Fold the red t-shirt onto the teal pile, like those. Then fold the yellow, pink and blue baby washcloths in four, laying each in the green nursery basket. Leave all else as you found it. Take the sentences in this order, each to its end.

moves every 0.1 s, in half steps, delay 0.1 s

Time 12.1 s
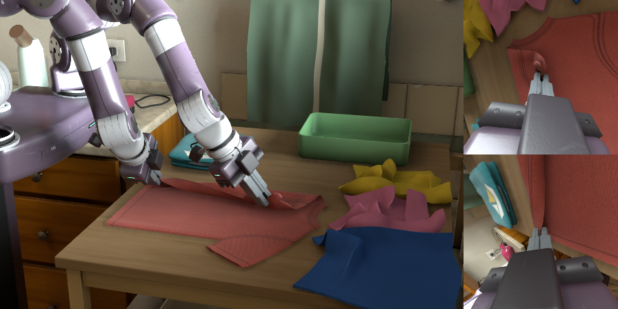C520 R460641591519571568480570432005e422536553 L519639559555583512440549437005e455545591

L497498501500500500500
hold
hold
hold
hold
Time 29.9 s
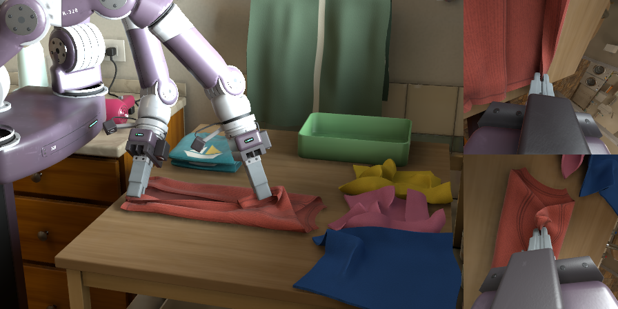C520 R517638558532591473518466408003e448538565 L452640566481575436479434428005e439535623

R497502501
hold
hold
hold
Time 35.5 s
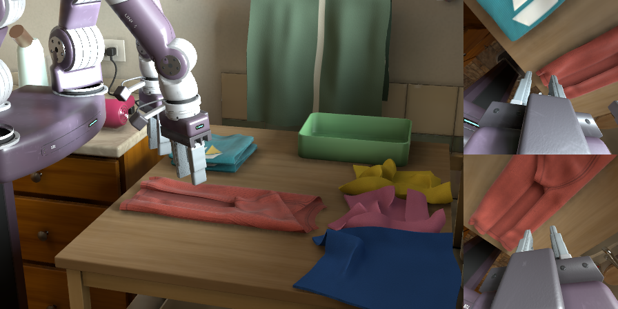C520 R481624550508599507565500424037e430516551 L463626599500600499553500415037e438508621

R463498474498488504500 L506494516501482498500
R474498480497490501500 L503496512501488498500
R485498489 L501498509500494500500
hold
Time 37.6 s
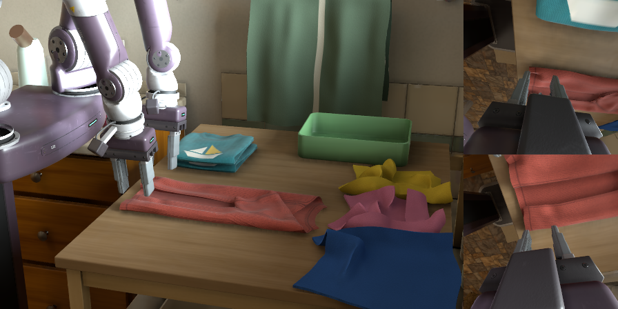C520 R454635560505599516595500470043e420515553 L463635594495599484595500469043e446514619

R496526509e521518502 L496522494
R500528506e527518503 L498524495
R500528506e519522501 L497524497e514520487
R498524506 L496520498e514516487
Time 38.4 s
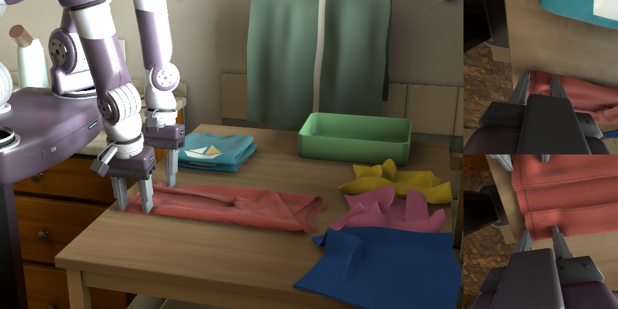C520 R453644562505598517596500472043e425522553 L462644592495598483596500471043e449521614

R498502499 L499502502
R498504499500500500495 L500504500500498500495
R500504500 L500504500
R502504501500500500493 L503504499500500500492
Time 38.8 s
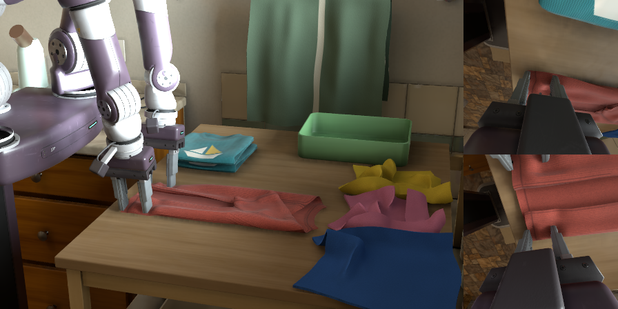C520 R453645562505598517596500472039e425523553 L462644592495598483596500472040e449521614

R504504500 L504504500
R505502498500500500495 L505504498500500500495
R507502499 L505504498
R507504499500500500494 L505504498502500501494
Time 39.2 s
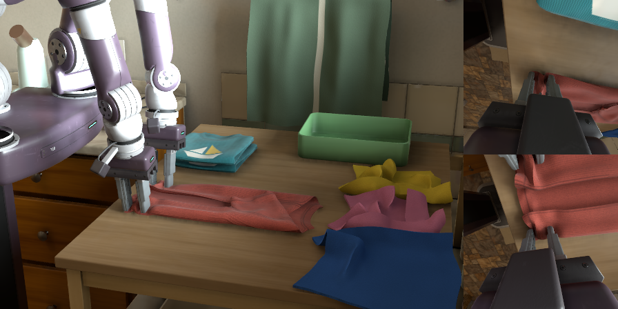C520 R453644562505598517596500472028e426523553 L463644592496598483596499472027e450521614

L507504499
R505502498498500499494 L505504498500500500494
R507504499 L507504499
R507504499500500500494 L505504498500500500495
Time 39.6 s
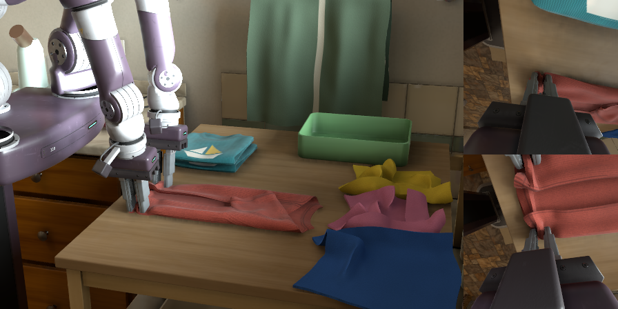C520 R454644562505598517596500472017e426523553 L464644591495598483596500472016e451521614

R507502499 L507504499
R505504498500500500496 L505504498500500500496
R505504498 L507504499
R505502498
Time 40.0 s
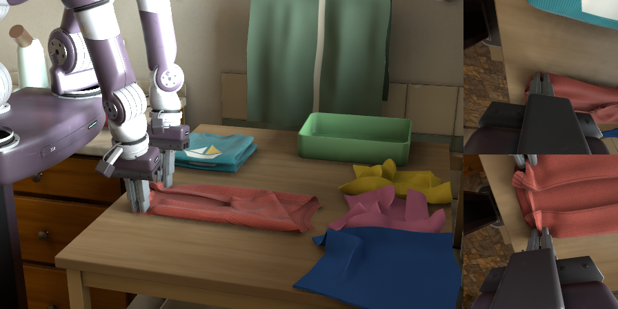C520 R455645562505598517596500472008e427523553 L465644591496598483596500472006e451522614

R507504499 L507504499
R507504499 L507504499
L505504498
hold
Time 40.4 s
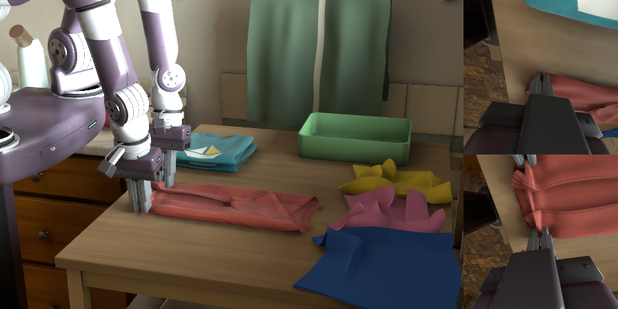C520 R456645561505598517596500472008e428523553 L466644591495598483596500472006e452522614

hold
hold
R503494499 L504494500
R503484499 L505484498
R505474498 L505474498500500500495
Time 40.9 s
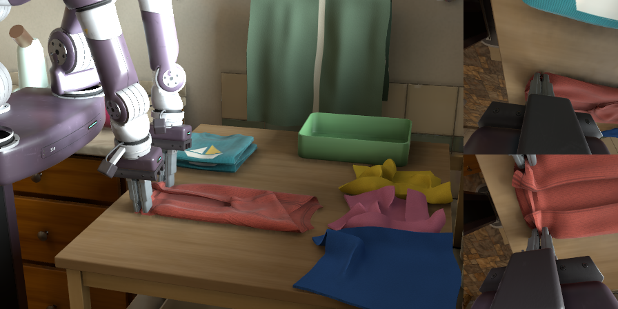C520 R457644561505598517596500472007e428523553 L466643591495598483596500472005e452521614

R508466497 L507466499
R510462498 L510462498
R512462497 L510460498
R515462495 L512460497
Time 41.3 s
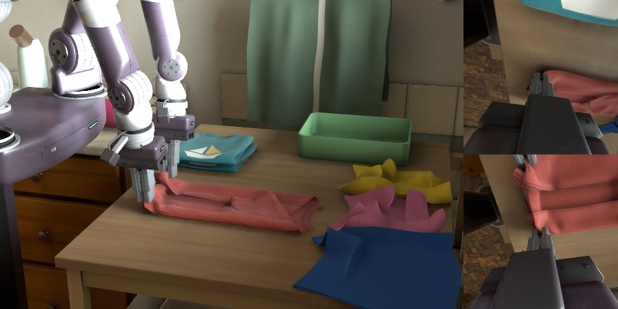C520 R459638561505598517596500472007e425518552 L468637590496598483596500472005e450517616

R517462496 L515462495
R517464496 L515464495
R519466495 L515466495
R522468494 L519468495
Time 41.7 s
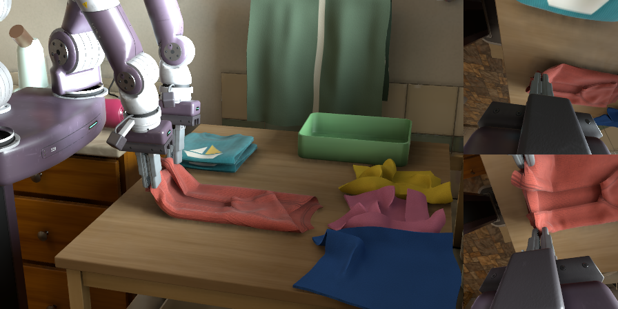C520 R462630559505598517596500472007e422515552 L471629590495598483596500472004e446512620

R525470493 L525470493
R532468492 L533468490
R536468491499500497500 L537468490
R541470489 L542470487498500499500
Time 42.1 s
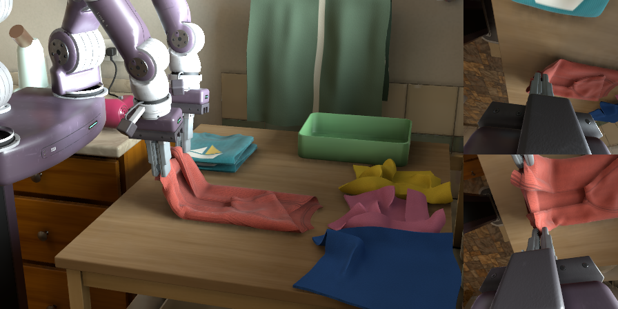C520 R468623558505598517596500472007e421513552 L477622588495598483596500472004e445511622

R544472488 L545472486499500497500
R547474487499500497500 L547476485
R549478488 L547478485499500497500
R547484487499500497500 L547484487497500497500
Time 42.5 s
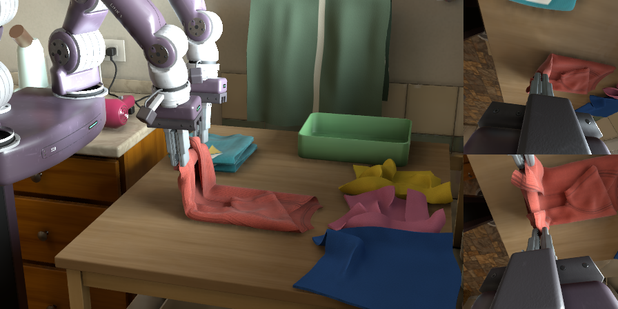C520 R478617555506598516596499472007e423513551 L487616585496598483596499472004e447512622

R547488487500500496500 L547490487498500495500
R547496487500500496500 L547498487
R547502487498500495500 L547502487500500496500
R547508485498500495500 L547508487498500495500
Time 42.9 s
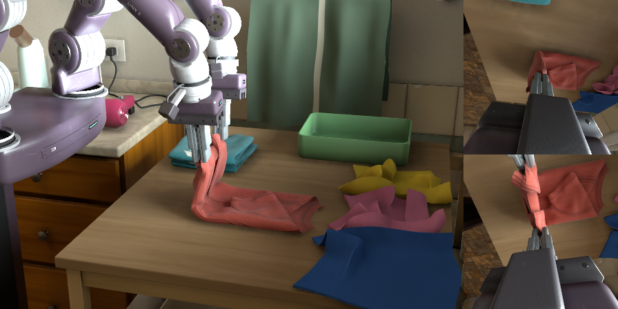C520 R488615552508598516596497472007e429516549 L497614582498598482596497472004e452515620

R549510486499500493500 L549510486499500493500
R549514486499500493500 L549514486497500492500
R549516486497500492500 L549516486497500492500
R547518487497500492500 L547518485497500492500
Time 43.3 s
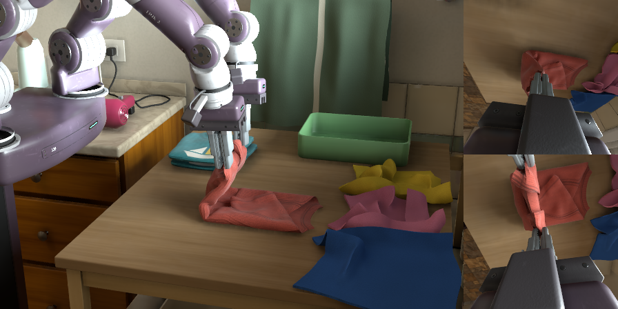C520 R499618549511598515596493472007e436521548 L508617579502598481596493472004e458520618

R546520489499500493500 L545520486499500493500
R541520489499500493500 L540522489499500493500
R537522490497500492500 L537522490497500492500
R534524491497500492500 L534524491497500492500
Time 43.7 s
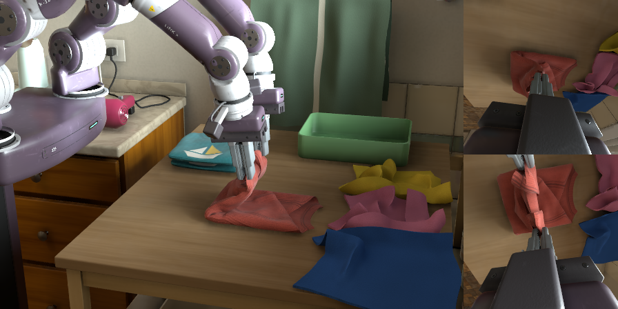C520 R509622546515598514596489473007e442528547 L518621576506598480595489472004e464527616

R532528492499500493500 L532528492499500493500
R532534492499502493500 L530534491499500493500
R530538491499502493500 L530538491499498493500
R525538491499500493500 L526538494497498492500
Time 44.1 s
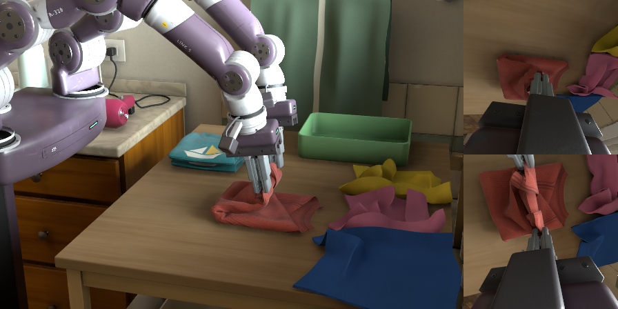C520 R516629544520597512595484472007e447534545 L525628574510597479595484472004e469533614

R522534494499500493500 L522536494
R517528496498500495500 L515528495498500495500
R510520498 L510520498
R504510500499500497500 L503510499
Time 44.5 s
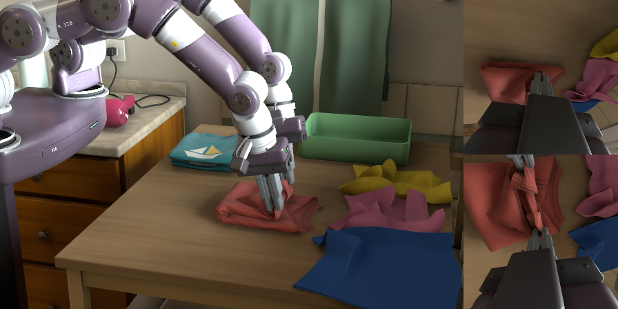C520 R522636542523597511594481473007e452541545 L530635572514597478594480473004e473540612

hold
R497498501
hold
hold
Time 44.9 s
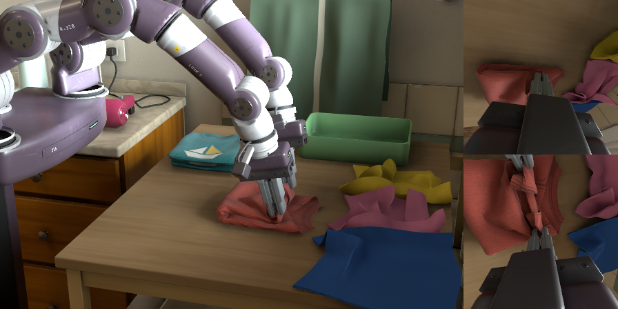C520 R522638542524596511594480473007e452542545 L531637572514596477594480473004e473541612

R493498501500500500508 L495498502500500500511
R486498503500500500522 L488500503501500498526
R483500504 L482500506
R482500506500500500515 L482498506500500500514
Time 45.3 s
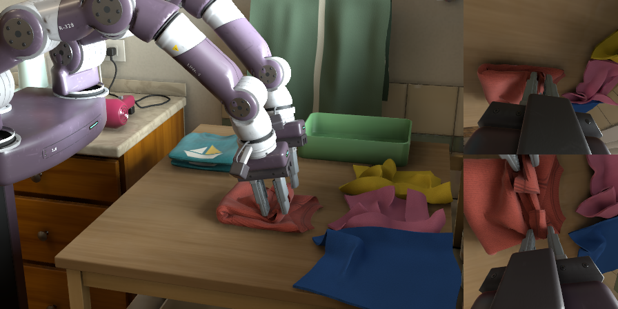C520 R521638542524596511594480473029e451541545 L530637572515596478594480473030e473540612

R484500506 L485500505
R487500505 L487500505
R490502502 L490500504
L495500502
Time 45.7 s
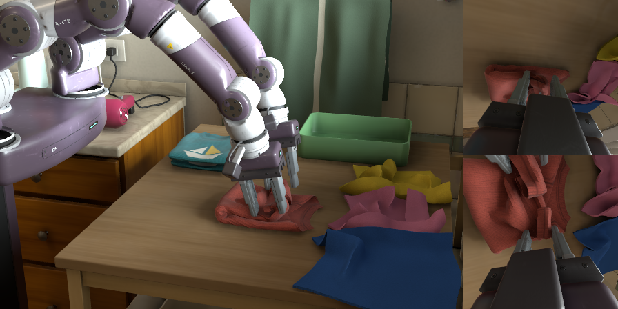C520 R518638543524596511594480473044e450539545 L527637573515596478594479473044e471538612

R501500498501500498500 L503500499
R507500499499500497497 L507500499499500497500
R512498497499500497500 L512500497
R519498495500500496500 L518500494498500495497
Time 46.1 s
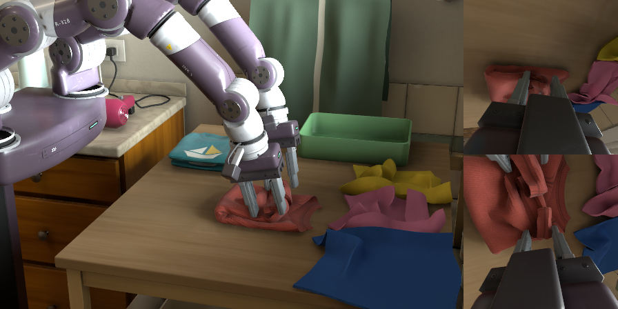C520 R519639543525596511594479473041e450540545 L528638573515596477594479473044e472539612

R525500493499500493500 L525498493499500493500
R527498492497500492497 L527498492499500493500
R529496493497500492509 L529498493499500493500
R530498491499500493500 L529498493497500492500
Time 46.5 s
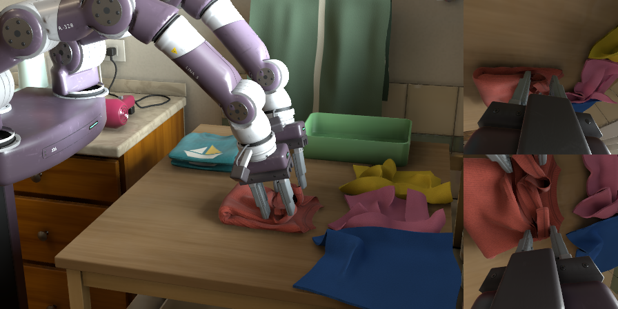C520 R524639542529595510593475473038e452542545 L533638571519595477593475473041e473541612

R529498493499500493500 L529498493497500492500
R527498492499500493500 L527498492497500492500
R527498492497500492500 L527498492499500493500
R527498492497500492500 L527498492499500493500
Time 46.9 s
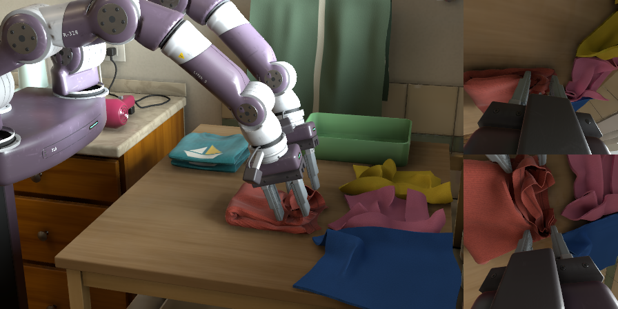C520 R531639540533594509592470474040e454546544 L539638570523594475592470473041e475545611

R529498493497500492500 L529498493497500492500
R529496493499500491500 L529498493497500492500
R526496494499500491500 L527496492497500492500
R523496492499502493500 L523496492499500493500
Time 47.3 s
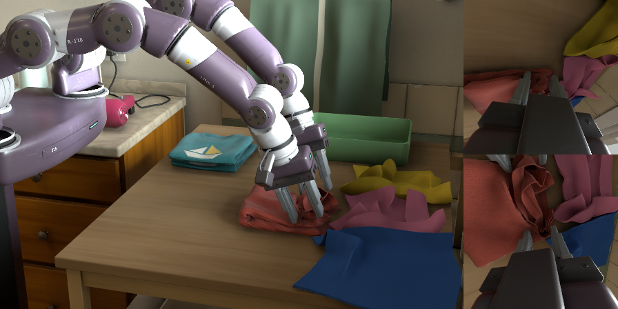C520 R537639538538592507590465474040e456549543 L546638568528592473590465474041e477549611

R518496494498500495500 L517496496499500493500
R512494498 L512496498
R502488501499500497500 L503488499
R495480502 L495478502500500500500
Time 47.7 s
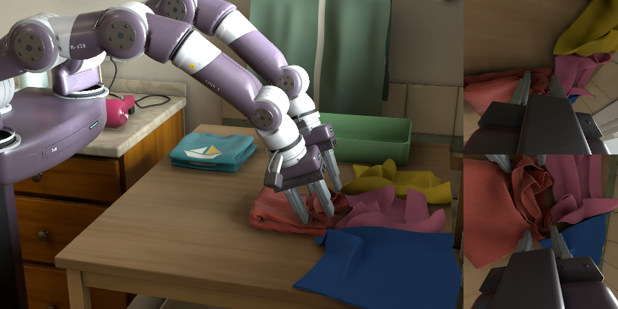C520 R541638536541591506589462475040e457552543 L550637567532591472589461474041e478551611

R488466503499500502500 L488468503
R483456504501500503500 L485462505501500503500
R481458505502500505500 L481462505500500504500
R479464504 L478466506502500505500
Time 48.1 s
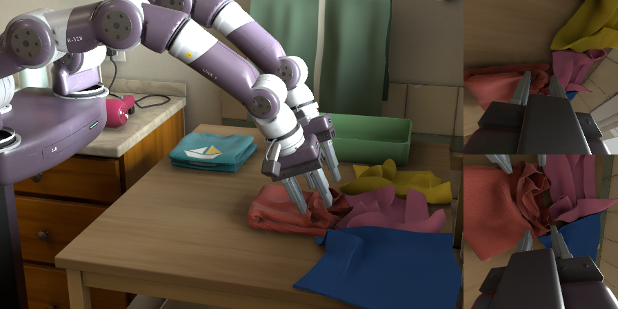C520 R539632537541591506589462474040e455547543 L548632567531591473589462474041e476547611

R471470503500504506500 L475474509502500505500
R460476496501508509500 L469480511503500508500
R447478486500514511500 L459482515505500509500
R434480476499518513503 L449482518506498511503
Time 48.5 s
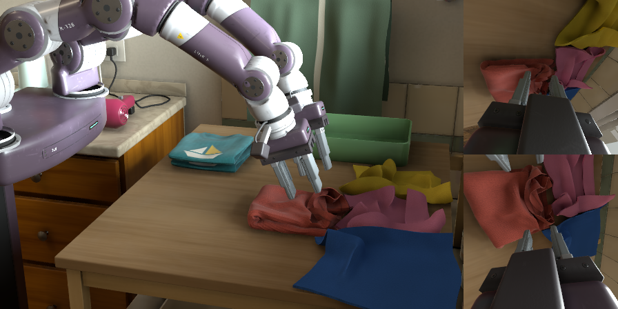C520 R534626537537593506590466471040e451540544 L543626569527593474590466474041e473541612

R421480466500524515500 L440482523508498512500
R411480460501528518500 L437484525510500513504
R402482454501532518500 L432486528509500515500
R399484451500534520503 L429486529511498515500
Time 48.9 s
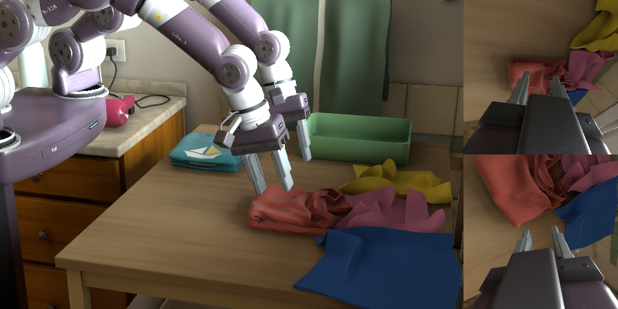C520 R518622531528596501587475457043e443530543 L532623573520596479593475473045e468532614

R398484448502536520500 L429486529511498515500
R399484446504536521500 L429488529511500515503
R402488450505534519500 L434490528511500515500
R407490452503532519503 L437492525509500515500
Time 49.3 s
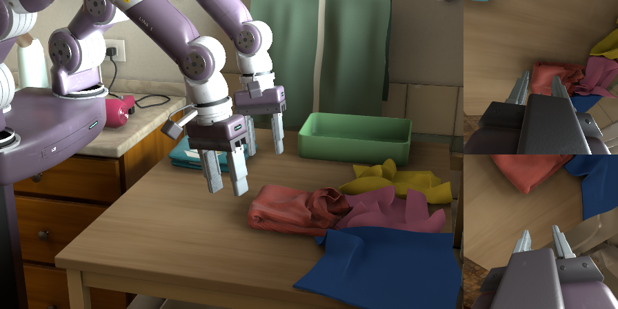C520 R497618520515599497575487436046e434522539 L517620579510599486595486472048e462525616

R417490456504528517500 L444492524508500512500
R428492461505524515500 L449494522508500512500
R442494469503520512500 L460496518507500509500
R457496478503516508500 L471496512506500507503
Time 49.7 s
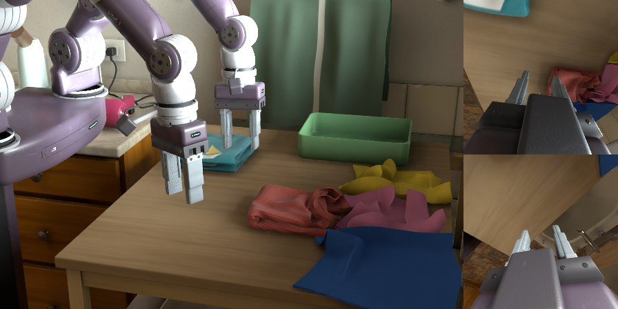C520 R479617511504600499561497421049e427517535 L505619584502600492596496472048e457520617

R476498490 L484498506
R490498498 L494498504
R497498501499500502500
L499498502
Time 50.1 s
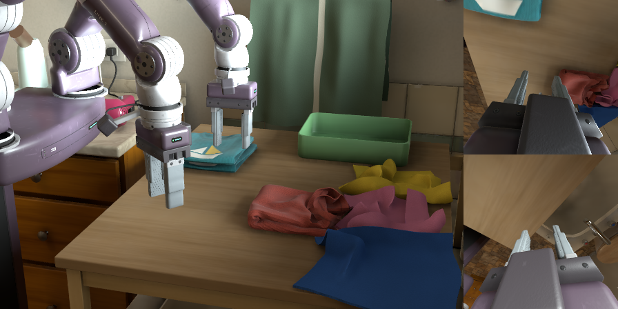C520 R474616508501600501556500417049e424517534 L502619586499600495596500472051e456519618

hold
hold
L509502489499500497495
L519504475500500496488
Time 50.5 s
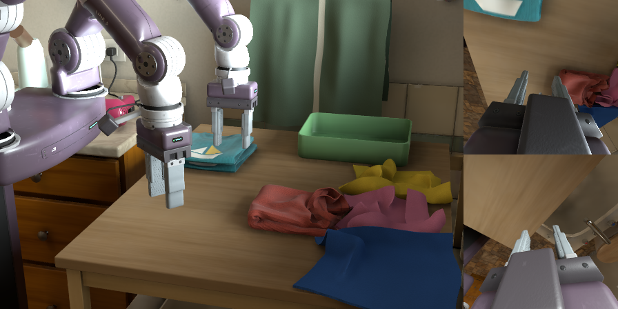C520 R474616508500600500556500417049e425517534 L502619586499600495596500472051e456519618

L527508466499500491500
L532510461500500489493
L533512458500500489500
L537514455498500488493
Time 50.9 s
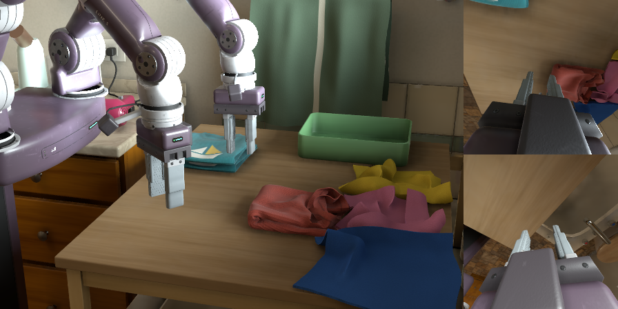C520 R474616508500600500556500417049e425517534 L507621579504600495596495472032e458523613

L539516454498500488500
L539518454498500488494
L538518455498500488500
L538518457498500488496
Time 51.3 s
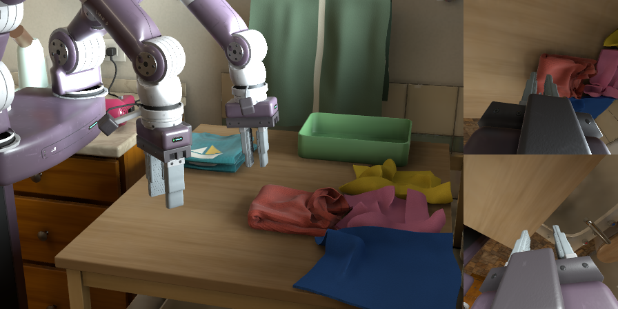C520 R474616508500600500556500417049e425517534 L515624569511599495595488472019e462531607

L533520462498500488500
L529520467498500488500
L524520473498500490500
L519520480497500492500
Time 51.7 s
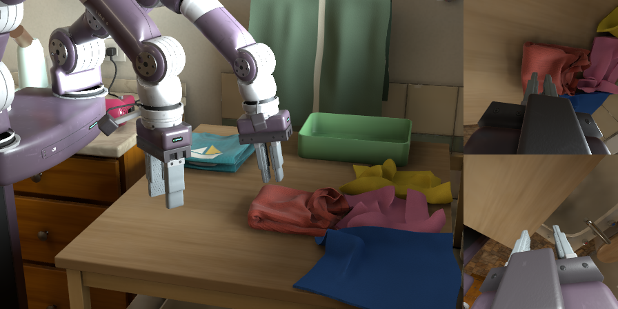C520 R474616508500600500556500417049e425517534 L523628560518598495594481472015e465539602

L517522485
L515524491498500495500
L511528494
L509530495498500495500
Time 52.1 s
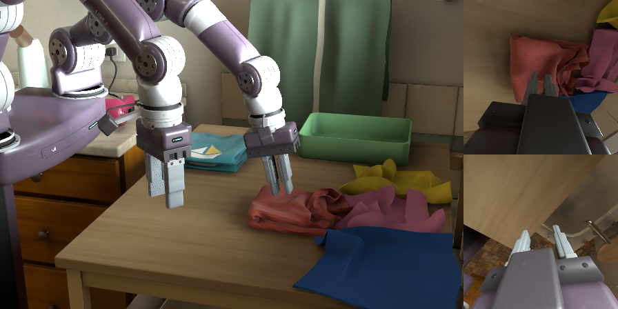C520 R474616508500600500556500417049e425517534 L527634556522597493593477473015e467545599

L509528495
L506526496499500497497
L503522499499500497496
L503514499
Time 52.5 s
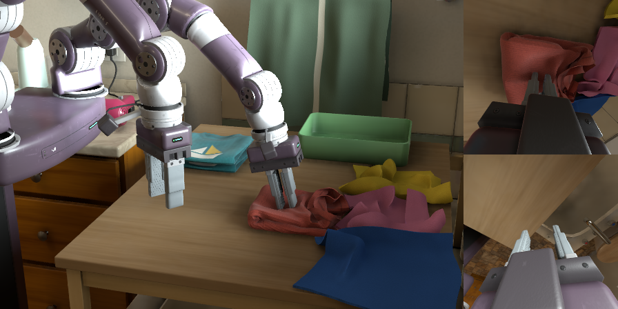C520 R474616508500600500556500417049e425517534 L529640555524597493593475473012e469551597

L500508500
L499506502
hold
L499506502500500500503
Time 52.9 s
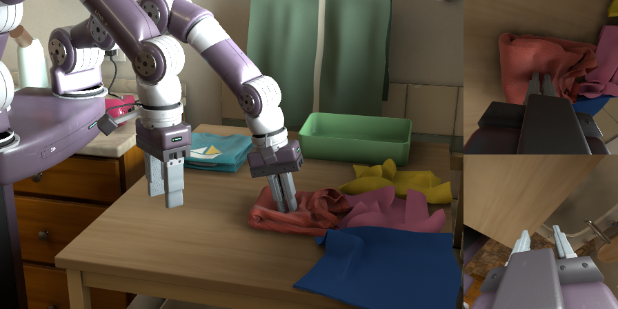C520 R474616508500600500556500417049e425517534 L529641554525597492593474473011e469552597

hold
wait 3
L498504504
L497502503
L494502504499500502500
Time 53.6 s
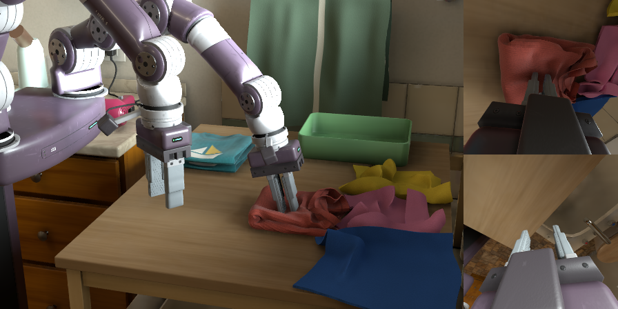C520 R474616508500600500556500417049e425517534 L530641554525596493593474473014e469552597

L489502506501500503500
L481502509500500504500
L472502510501500507500
L467502512503498508500
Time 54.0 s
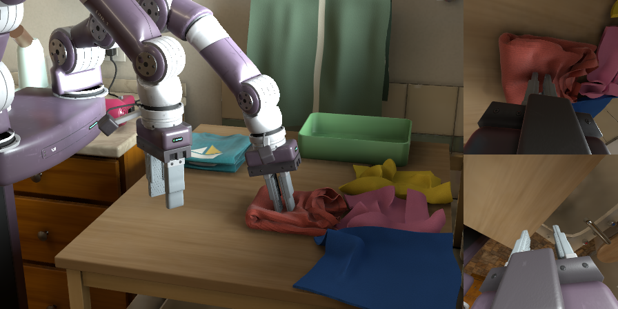C520 R474616508500600500556500417049e425517534 L527641555523597493593476473013e468550597

L462504512503500508500
L457504514502500510500
L452504517502500512500
L452502517503500512500
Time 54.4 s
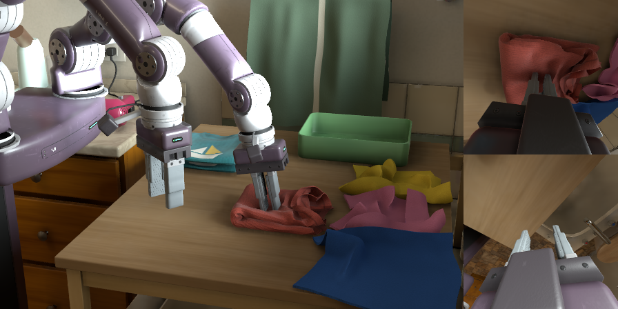C520 R474616508500600500556500417049e425517534 L520641557518598494594481472013e466547598

L452502517504500510500
L454504515504500510500
L455502514502500510500
L460502513502500510500
